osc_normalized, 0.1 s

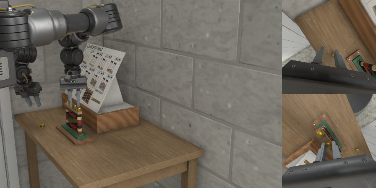R 482 -84 147, 0 0 -100, -68 73 0, 20. L 480 173 108, 44 16 -88, 35 -94 1, 34. Camera -582 -1118 589, 81 53 -26, 54 -84 -1

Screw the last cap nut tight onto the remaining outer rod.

[0.002, -0.001, 0.000, 0.000, 0.000, 0.355, 0.36, 0.000, 0.000, 0.000, 0.000, 0.000, 0.000, 0.38]
